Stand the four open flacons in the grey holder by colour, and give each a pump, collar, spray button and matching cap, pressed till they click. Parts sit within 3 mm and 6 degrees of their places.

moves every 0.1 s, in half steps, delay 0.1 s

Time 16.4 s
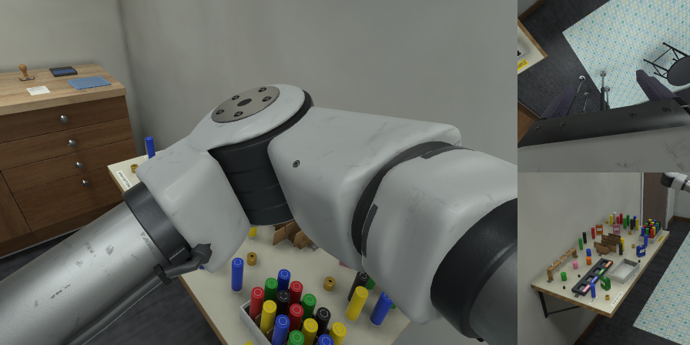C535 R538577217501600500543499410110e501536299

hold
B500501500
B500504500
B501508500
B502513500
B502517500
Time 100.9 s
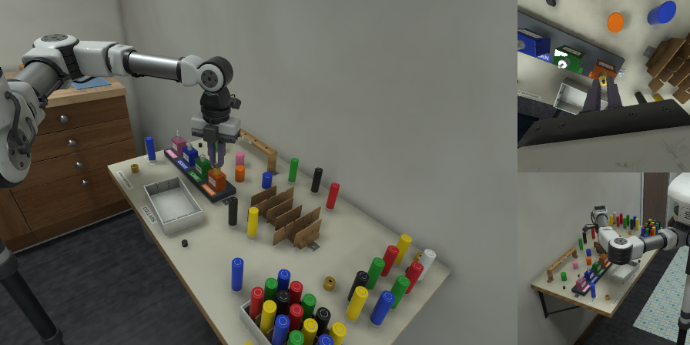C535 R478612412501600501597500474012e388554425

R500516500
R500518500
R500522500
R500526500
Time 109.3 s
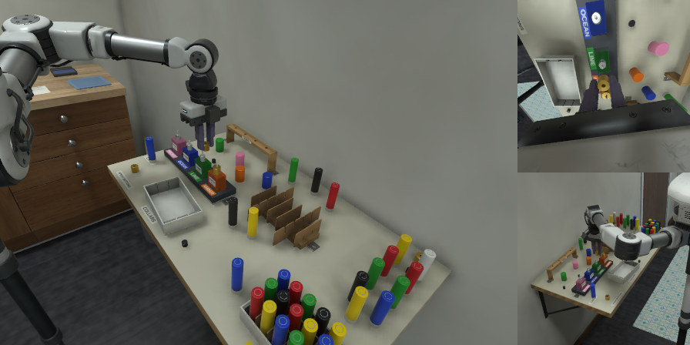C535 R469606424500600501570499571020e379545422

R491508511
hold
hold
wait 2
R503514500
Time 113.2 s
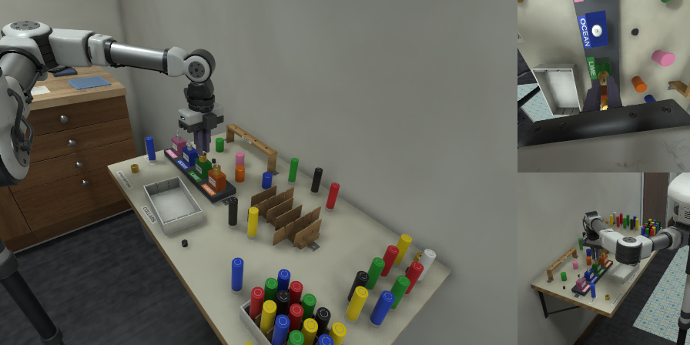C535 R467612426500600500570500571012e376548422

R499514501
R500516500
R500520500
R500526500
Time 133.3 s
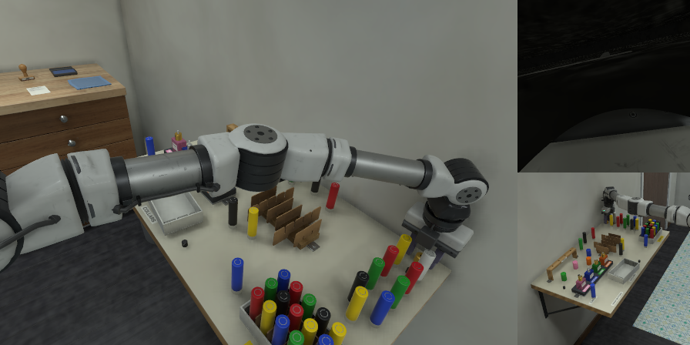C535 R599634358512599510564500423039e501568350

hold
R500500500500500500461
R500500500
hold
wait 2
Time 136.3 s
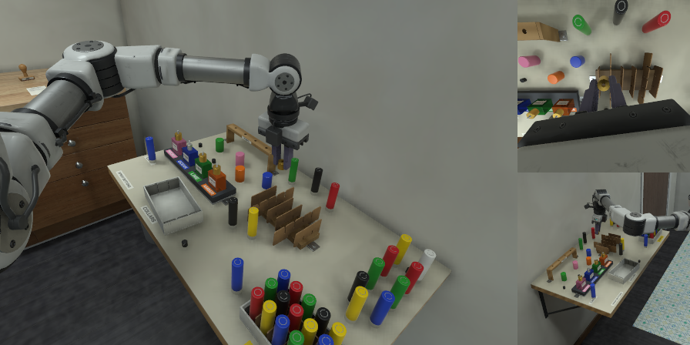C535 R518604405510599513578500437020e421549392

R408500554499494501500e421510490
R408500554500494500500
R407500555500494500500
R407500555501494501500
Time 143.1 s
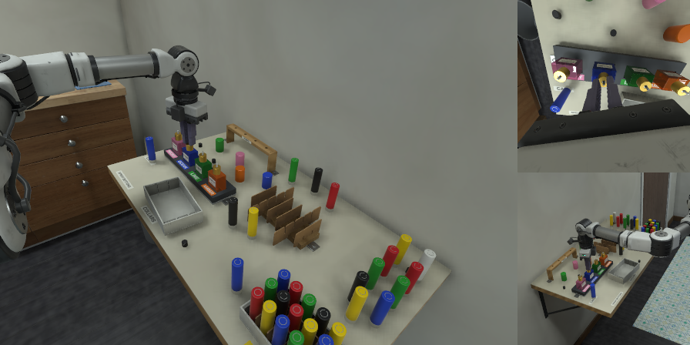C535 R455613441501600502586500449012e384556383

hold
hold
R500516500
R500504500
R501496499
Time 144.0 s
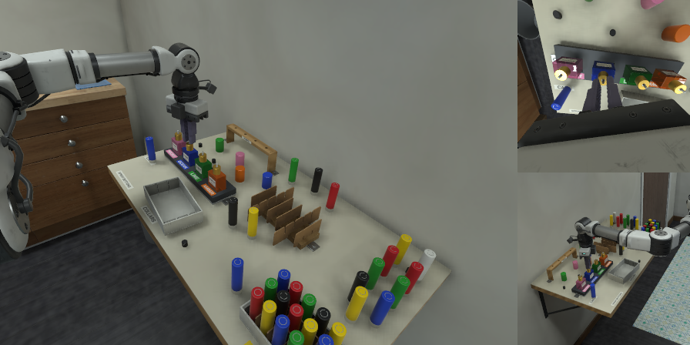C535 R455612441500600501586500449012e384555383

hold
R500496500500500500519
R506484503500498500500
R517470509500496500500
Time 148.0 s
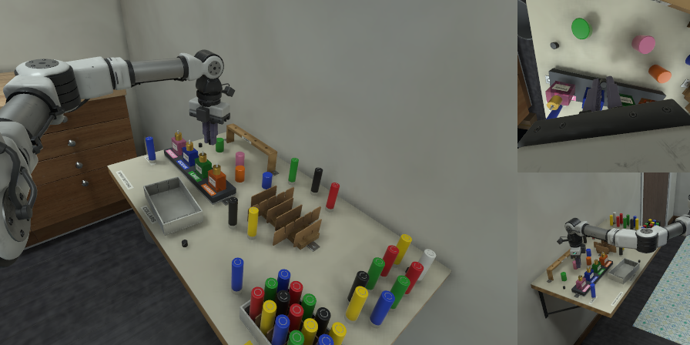C535 R467612448500600501591500458012e396555388

R441482465
R451498469
R467500479
R483502491
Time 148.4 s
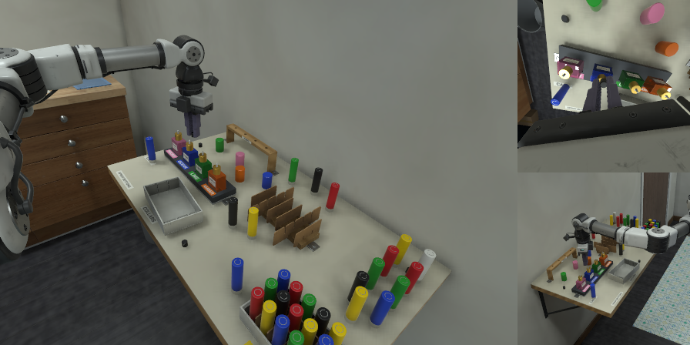C535 R456608442500600501591500458012e385553384

hold
hold
hold
R501502499
R500506497
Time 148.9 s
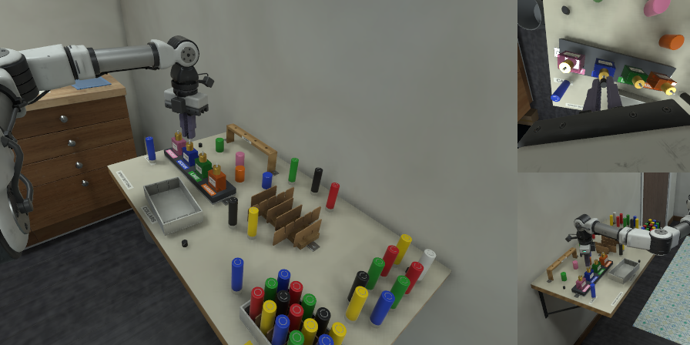C535 R455608441500600500591500458012e384553383

R499510499
R500510500
R500510500
R500512500
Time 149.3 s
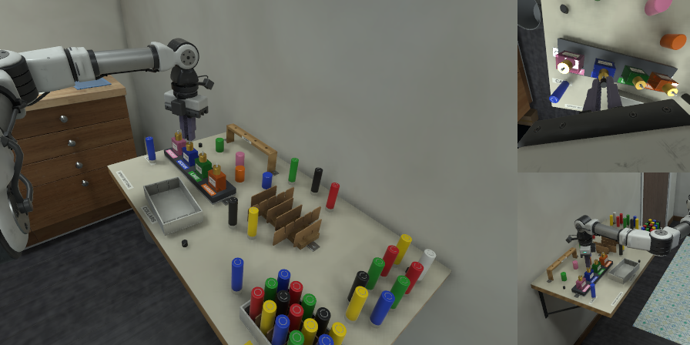C535 R455610441500600500591500458012e384554383

R500514500
R500516500
R500520500
R500524500
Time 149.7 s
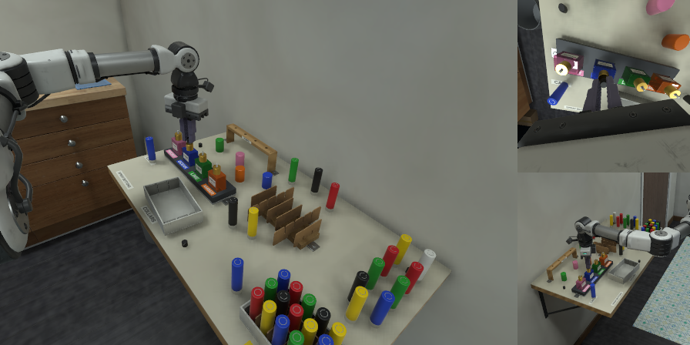C535 R455611441500600501591500458012e384555383

R500524500
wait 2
R500512500
R500502500
R500496500
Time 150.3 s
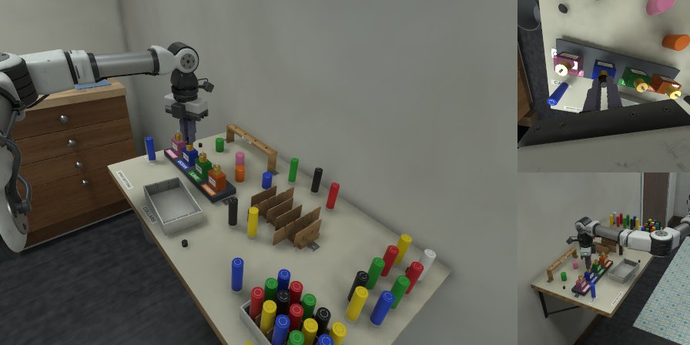C535 R455611441500600501591500458012e384555383

R500490500
hold
hold
R500498500
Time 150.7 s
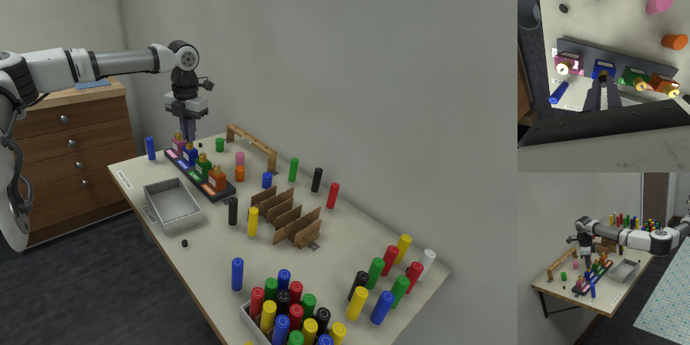C535 R455610441500600501591500458012e384554383

hold
hold
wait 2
R500504500
R500510500
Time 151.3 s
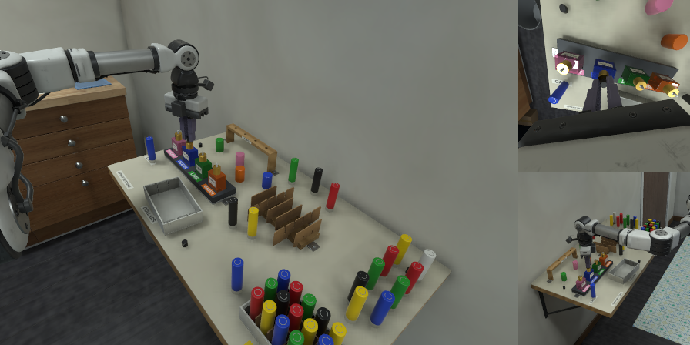C535 R455610441500600501591500458012e384554383

hold
hold
hold
R500500500500500500519
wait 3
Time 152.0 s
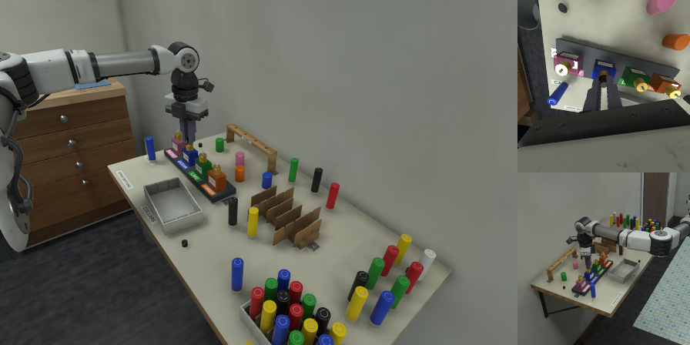C535 R455611441500600500591500458012e384555383

hold
hold
hold
hold
R501482507500496500500
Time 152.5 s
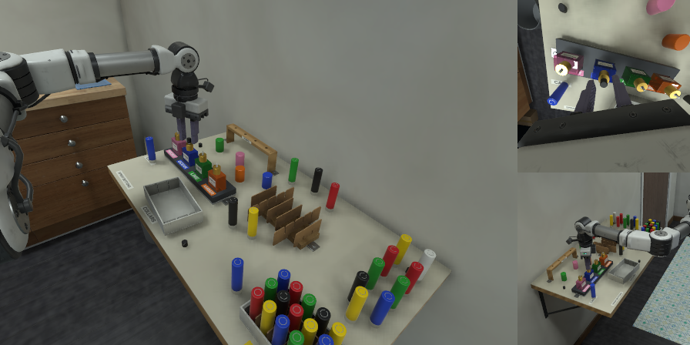C535 R455611441500600500591500458031e384555383

R502464520500492500500
R503454551500486500500
R504458582500482500500
R506478599500478500500
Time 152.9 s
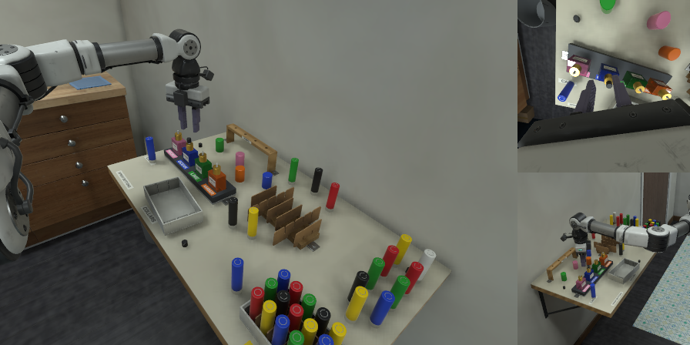C535 R455603451500600500595500467031e392551386

R505502604500478500500
R505536595501478501500
R505564580503478500500
R503582557503480500500
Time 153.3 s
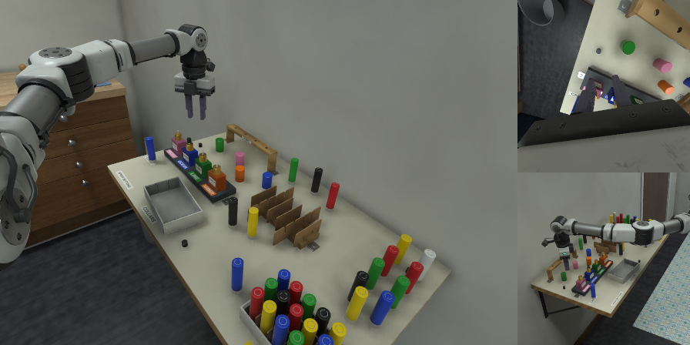C535 R457609471501600500599499483031e412555392

R498582534501482501500
R499564517501488501500
R501542507
R500520503
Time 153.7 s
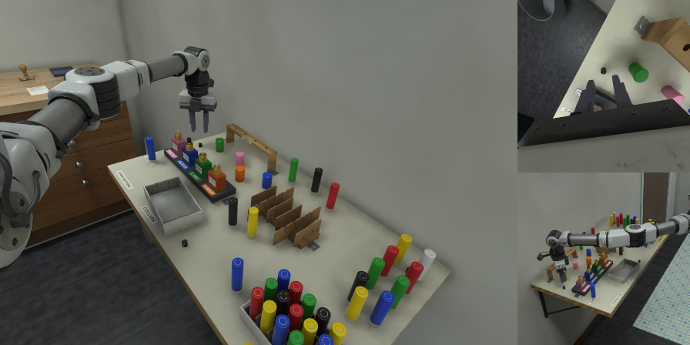C535 R457622476500600500600500492031e419563393

R500506500
hold
hold
R499518499
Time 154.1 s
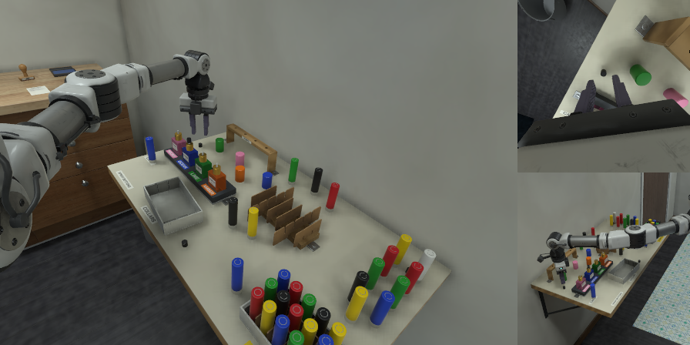C535 R457623476500600500600500492031e419563393

R499538499
R499546499
R500540500
R500530500
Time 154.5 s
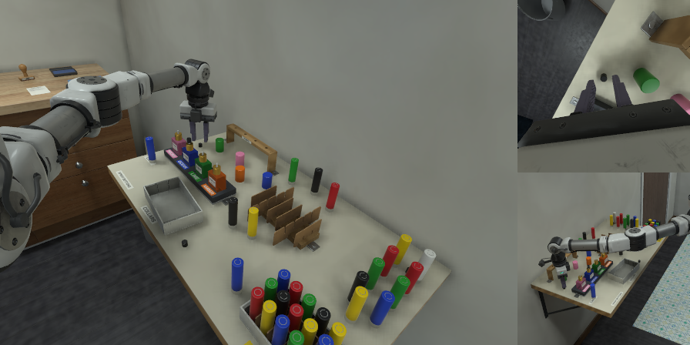C535 R456631476500600500600500492031e419567393

R500522500
R500512500
hold
hold
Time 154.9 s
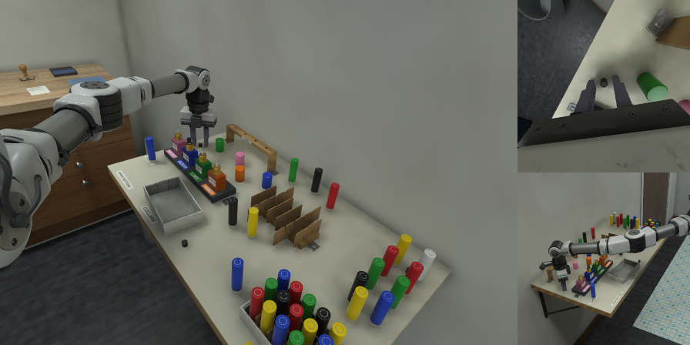C535 R456634476500600500600500492031e419569393

R500500500500500500469
hold
hold
hold
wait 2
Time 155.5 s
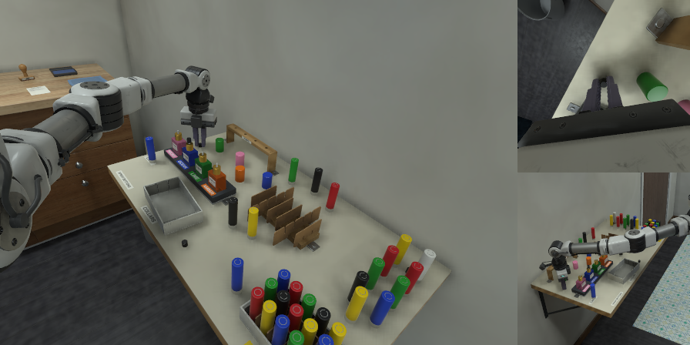C535 R456635475500600500600500492012e419569393

R500496500
R500484500
R499466499
R497440494
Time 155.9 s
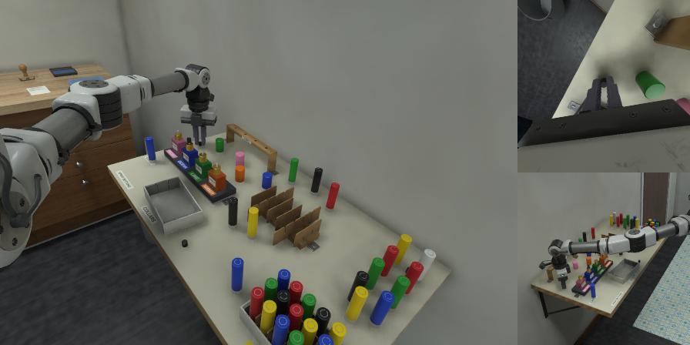C535 R456631475500600500600500492012e418567393

R493420490
R487410482
R482414471
R470436455
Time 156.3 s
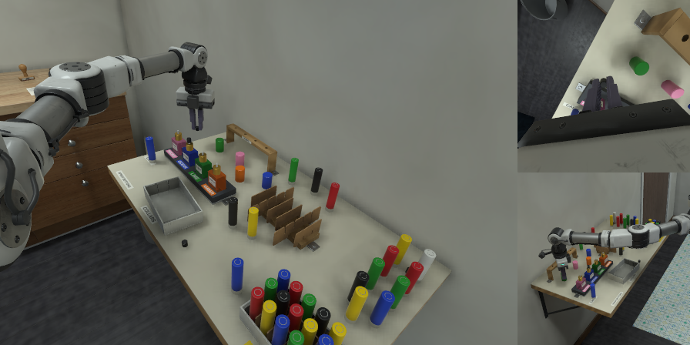C535 R454613472500600501600500492012e410557392

R460462441499502499500
R458484438
R463494444
R474500459
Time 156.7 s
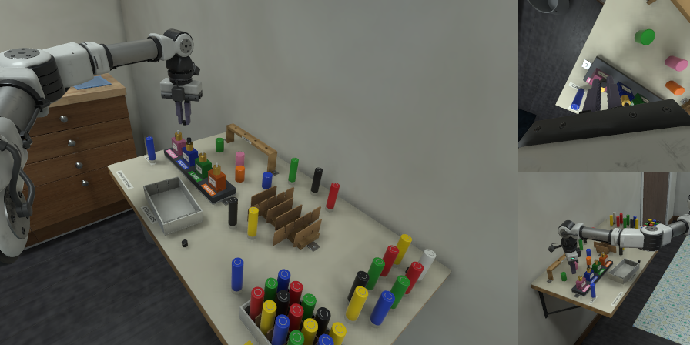C535 R446607459500600501600500491012e391553386

R483502475
R492502488
hold
hold
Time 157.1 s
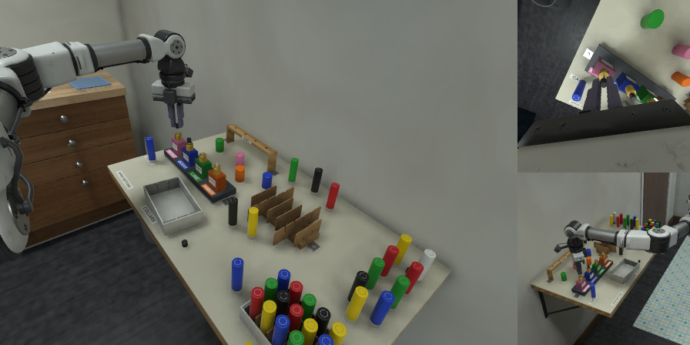C535 R443607456500600500600500492012e387553384

hold
R500504500
R499508499
R499510499
R500510500
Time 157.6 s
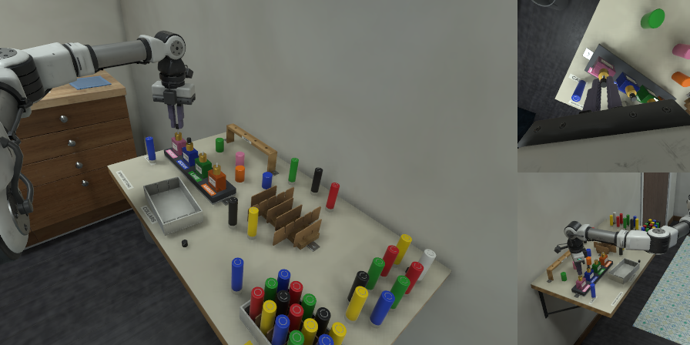C535 R443609456500600500600500491012e386554384

R500510500
R501512499
R500514500
R500516500
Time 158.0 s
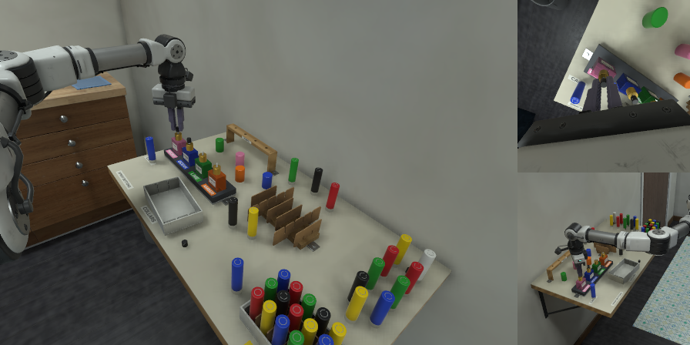C535 R443611456500600500600500491012e386555384

R500520500
R500526500
hold
hold
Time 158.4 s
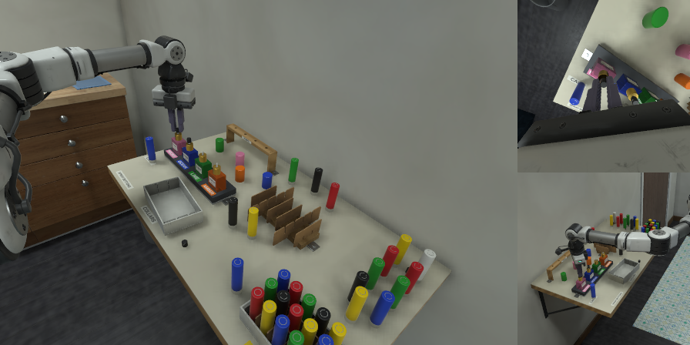C535 R443611456501600501600499491012e386555384

hold
R500516500
R500504500
R500496500
R500492500
R500490500
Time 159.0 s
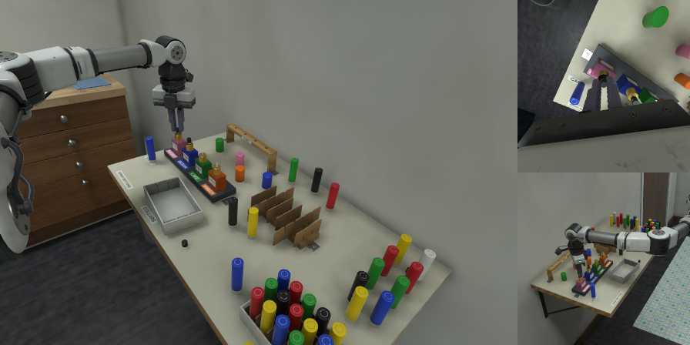C535 R443611456500600500600500491012e386555384

hold
hold
hold
R500506500
